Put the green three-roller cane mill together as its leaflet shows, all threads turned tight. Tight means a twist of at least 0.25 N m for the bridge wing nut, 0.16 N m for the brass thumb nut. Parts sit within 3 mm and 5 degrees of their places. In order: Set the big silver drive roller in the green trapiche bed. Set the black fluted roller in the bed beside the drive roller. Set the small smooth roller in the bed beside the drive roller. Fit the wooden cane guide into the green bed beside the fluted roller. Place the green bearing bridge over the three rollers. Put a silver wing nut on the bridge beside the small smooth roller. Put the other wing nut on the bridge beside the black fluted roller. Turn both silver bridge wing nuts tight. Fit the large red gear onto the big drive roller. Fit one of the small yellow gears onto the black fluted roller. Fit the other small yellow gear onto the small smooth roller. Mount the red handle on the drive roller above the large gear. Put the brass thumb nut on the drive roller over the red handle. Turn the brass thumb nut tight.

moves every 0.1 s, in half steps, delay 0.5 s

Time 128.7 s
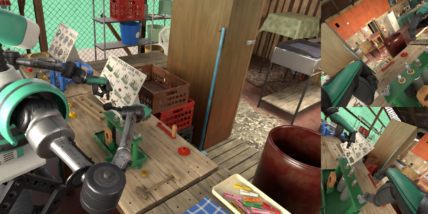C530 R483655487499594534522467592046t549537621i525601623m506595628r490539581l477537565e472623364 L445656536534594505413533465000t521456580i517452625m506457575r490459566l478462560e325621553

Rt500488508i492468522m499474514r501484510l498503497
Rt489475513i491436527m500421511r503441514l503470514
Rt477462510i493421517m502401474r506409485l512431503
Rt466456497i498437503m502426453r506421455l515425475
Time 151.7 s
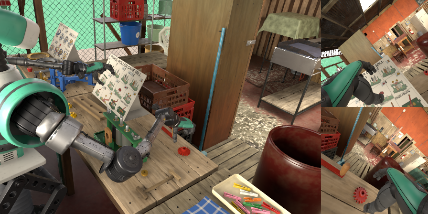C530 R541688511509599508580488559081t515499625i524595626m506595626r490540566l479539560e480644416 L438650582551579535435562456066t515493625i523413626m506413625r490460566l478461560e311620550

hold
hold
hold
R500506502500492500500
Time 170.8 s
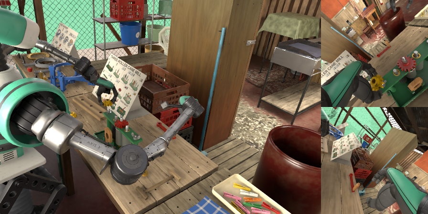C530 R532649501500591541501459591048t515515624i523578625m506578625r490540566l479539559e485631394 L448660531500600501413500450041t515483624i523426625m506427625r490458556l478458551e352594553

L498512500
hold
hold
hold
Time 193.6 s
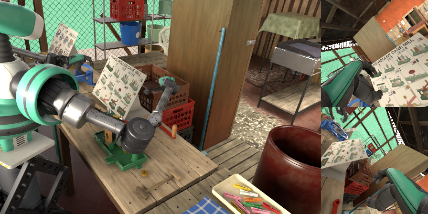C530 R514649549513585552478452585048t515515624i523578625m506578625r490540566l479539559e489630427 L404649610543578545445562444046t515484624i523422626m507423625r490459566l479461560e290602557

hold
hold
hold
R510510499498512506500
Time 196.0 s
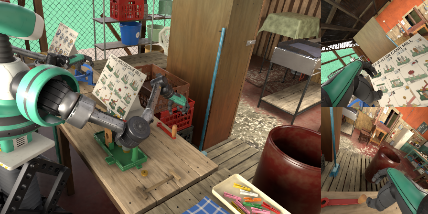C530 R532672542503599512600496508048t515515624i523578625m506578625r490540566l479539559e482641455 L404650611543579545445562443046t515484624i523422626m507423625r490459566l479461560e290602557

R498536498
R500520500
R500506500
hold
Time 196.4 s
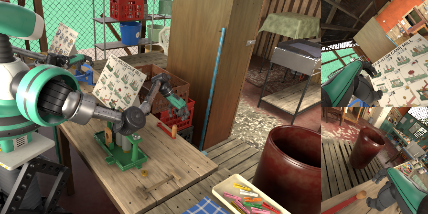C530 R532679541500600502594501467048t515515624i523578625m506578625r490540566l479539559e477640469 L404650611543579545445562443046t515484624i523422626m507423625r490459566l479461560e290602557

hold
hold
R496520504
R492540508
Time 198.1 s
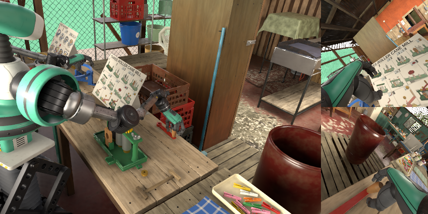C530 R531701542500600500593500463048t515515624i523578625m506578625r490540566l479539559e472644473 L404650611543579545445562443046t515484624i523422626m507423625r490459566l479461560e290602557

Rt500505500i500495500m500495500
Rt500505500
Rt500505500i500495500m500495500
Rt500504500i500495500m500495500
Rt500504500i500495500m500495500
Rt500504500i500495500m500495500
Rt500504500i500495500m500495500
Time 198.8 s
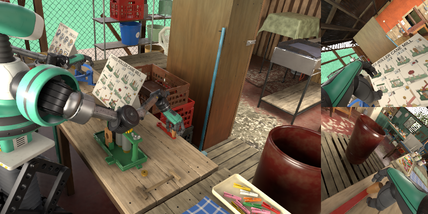C530 R531701542500600500593500463040t515519624i523574625m506574625r490540566l479539559e472644473 L404650611543579545445562443046t515484624i523422626m507423625r490459566l479461560e290602557

Rt500504500i500495500m500495500
Rt500504500i500495500m500495500
Rt500504500i500495500m500499500
Rt500505500i500501500m500501500
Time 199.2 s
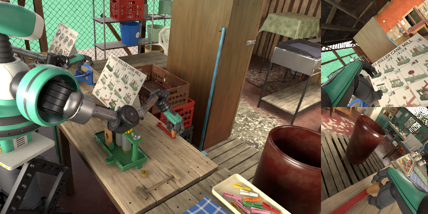C530 R531701542500600500593500463031t515523624i523569625m506569625r490540566l479539559e472644473 L404650611543579545445562443046t515484624i523422626m507423625r490459566l479461560e290602557

Rt500504499i500498499m500497499
Rt501512497i499493498m500493498r500500498l500501498
Rt501516495i499490497m499490497r500500497l500500497
Rl501500497
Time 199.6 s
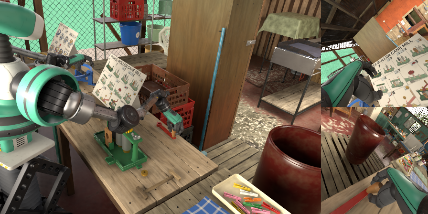C530 R531701542500600500593500463021t515527624i523564626m506564626r490540566l479539559e472644473 L404650611543579545445562443046t515484624i523422626m507423625r490459566l479461560e290602557

Rt501517494i499490497m499491496r500500497l501500497
Rr500500497
Rl500500498
R500496500t502517495r500500497l500500498
R498488500
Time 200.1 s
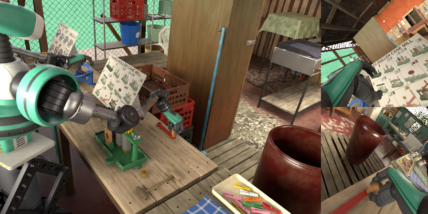C530 R531701542500600500593500463017t515530624i524562625m506562625r490540563l479539556e472644473 L404650611543579545445562443046t515484624i523422626m507423625r490459566l479461560e290602557

R498476498m500492497r500500497l500501498
R494468494
R489466491t501519494i498491497m500492497r500501498l500501498
R485470491t502522493i498490497m500491497l500501499
R487476491t502524491i497489496m500490496l500501499
R492486494t502525491r499501499l500501499
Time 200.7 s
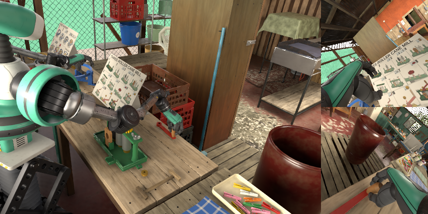C530 R531700542500600500593500463017t515529624i524561625m506562625r491540560l479539554e473644472 L404650611543579545445562443046t515484624i523422626m507423625r490459566l479461560e290602557

Rm500489496l500501499
Rt502524492r499501499
hold
R498494500
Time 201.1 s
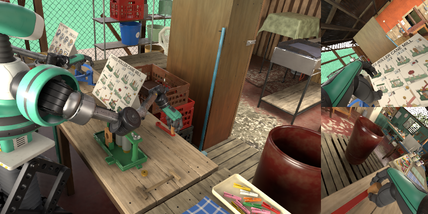C530 R529694540500600500593500463017t515529624i524561625m506562625r491540557l479541552e474644469 L404650611543579545445562443046t515484624i523422626m507423625r490459566l479461560e290602557

R492480502t502524491r500502499
R485464509500496502500
R463450524500478502500
R444444535500458504500
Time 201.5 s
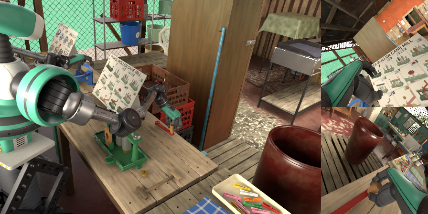C530 R528693540500600500593500463017t515529624i523561625m506562625r490541556l478542551e474645468 L404650611543579545445562443046t515484624i523422626m507423625r490459566l479461560e290602557

R429442544500444506500
R423440551500438508500e511492491
R421442553502438506500e510488499
R421444555502442506500
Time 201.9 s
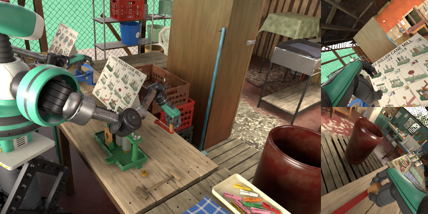C530 R526689541499600500594500465017t515529624i523561625m506562625r490543556l478542551e475644468 L404650611543579545445562443046t515484624i523422626m507423625r490459566l479461560e290602557

R419444557502444508500
R419444559502446508500
R421444559504448506500
R421446557504452506500
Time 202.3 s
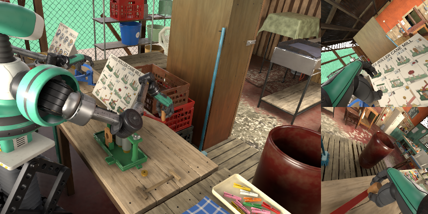C530 R509675552497600499599504510017t515530624i523561625m506562625r490543556l478542551e477643466 L404650611543579545445562443046t515484624i523422626m507423625r490459566l479461560e290602557

R421444557502456506500
R421444557502460506500
R421442559502464506500e479468549
R425442557504470504500e477464549
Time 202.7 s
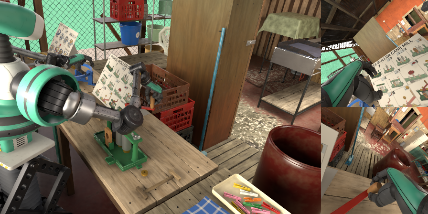C530 R495666563494600499590506543017t515530624i523561625m506562625r490543556l478542551e475641472 L404650611543579545445562443046t515484624i523422626m507423625r490459566l479461560e290602557

R435444550504482502500
R444452541502492502500
R460464528
R475474518
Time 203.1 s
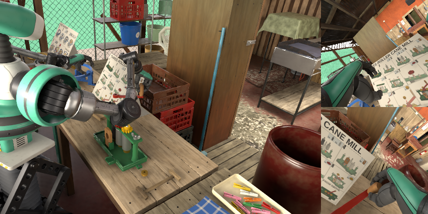C530 R479655575491600498572508569017t515530624i523561625m506562625r490543556l478542551e472635481 L404650611543579545445562443046t515484624i523422626m507423625r490459566l479461560e290602557

R490486507
hold
hold
hold
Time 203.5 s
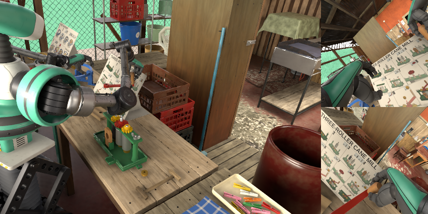C530 R466645586490599498563508577017t515530624i523561625m506562625r490543556l478542551e466629491 L404650611543579545445562443046t515484624i523422626m507423625r490459566l479461560e290602557

B500500499
B496497491
B489490477
B482483461
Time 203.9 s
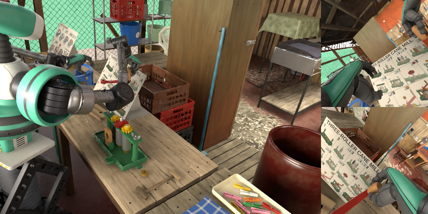C530 R464643587490599499564508577017t515530624i523561625m506562625r490543556l478542551e465628492 L404650611543579545445562443046t515484624i523422626m507423625r490459566l479461560e290602557

Rt501524491m500490496 B475478447
B470475436
B466472429
B466471427
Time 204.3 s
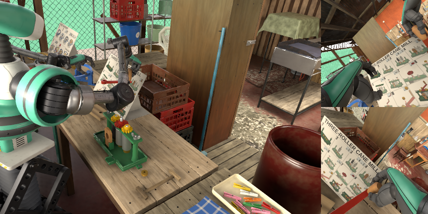C530 R468643583490600498566508575017t515530624i523561625m506562625r490543556l478542551e466628486 L409651609544579543444562445046t515484624i523422626m507423625r490459566l479461560e294602556

B467472430
B471476437
B475480448
B483485462
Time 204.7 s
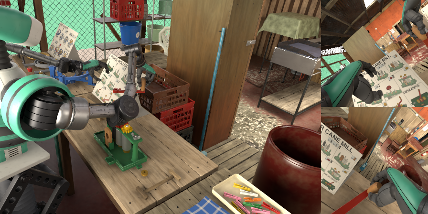C530 R494643542490599501579508560017t515530624i523561625m506562625r490543556l478542551e473628454 L441650579552579534434562457046t515484624i523422626m507423625r490459566l479461560e314602553

B491491480
hold
hold
hold
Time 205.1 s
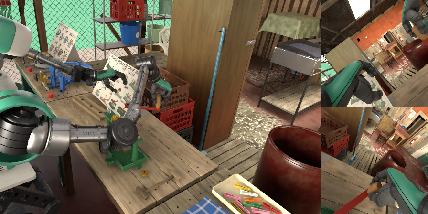C530 R508643508490599503588507547017t515530624i523561625m506562625r490543556l478542551e473628420 L461650552556579526428562468046t515484624i523422626m507423625r490459566l479461560e335602545

hold
hold
R489498513502492502500
R480502533502484502500
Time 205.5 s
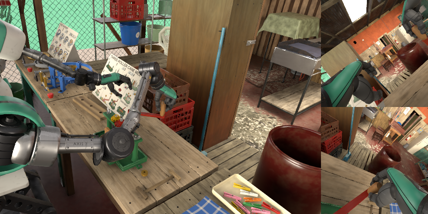C530 R510643501490599503589507544017t514530624i523561625m506562625r490543556l478542551e472628413 L465650547557579523427562470046t515484624i523422626m507423625r490459566l479461560e339602544

R467502556504472502500
R458502567504462502500
R454498569506456502500
R456496565506458502500
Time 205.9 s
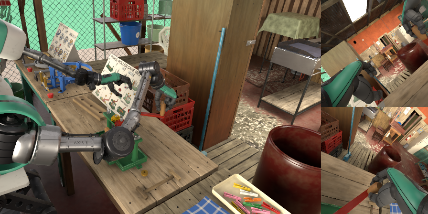C530 R509643501490599503589508546017t514530624i523561625m506562625r490543556l478542551e472628414 L465650546557579524427562471046t515484624i523422626m507423625r490459566l479461560e339602543

R465496550506470502500
R474500534504482502500
R487508517
R494514504
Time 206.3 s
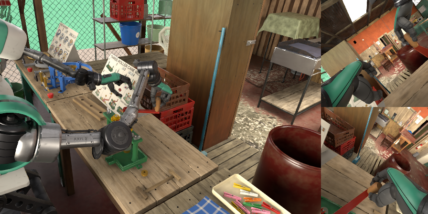C530 R502644515488599503574507566017t514530624i523561625m506562625r490543556l478542551e468626421 L465650547557579523427562470046t515484624i523422626m507423625r490459566l479461560e339602544

R500512498
R500502498
hold
hold
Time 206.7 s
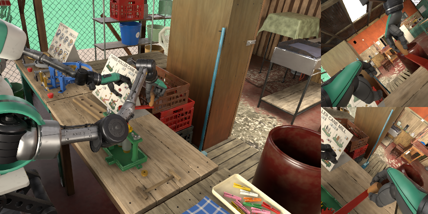C530 R497645523487599504563506577017t514530624i523561625m506562625r490543556l478542551e466625425 L465650547557579523427562470046t515484624i523422626m507423625r490459566l479461560e339602544

Rt503524491m499489496
hold
hold
hold
hold
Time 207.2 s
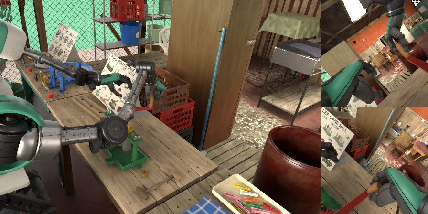C530 R496646523487599504564505577017t514530624i523561625m506562625r490543556l478542551e465626425 L465650547557579523427562470046t515484624i523422626m507423625r490459566l479461560e339602544

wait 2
R500506496502500500500
R500514496504502498500
R500518496
R500514496502502498500
R500508496502502498500
